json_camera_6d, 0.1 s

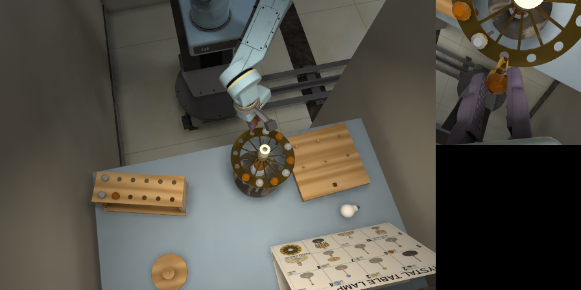R 99 -60 960, 24 51 83, -62 73 -27, 21. Base. Camera 1947, -2 -35 -94
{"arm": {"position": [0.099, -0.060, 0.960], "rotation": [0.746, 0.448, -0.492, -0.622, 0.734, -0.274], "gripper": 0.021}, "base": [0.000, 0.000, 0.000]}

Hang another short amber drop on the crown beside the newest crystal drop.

{"arm": {"position": [0.099, -0.055, 0.978], "rotation": [0.748, 0.449, -0.490, -0.621, 0.733, -0.278], "gripper": 0.000}, "base": [0.000, 0.000, 0.000]}
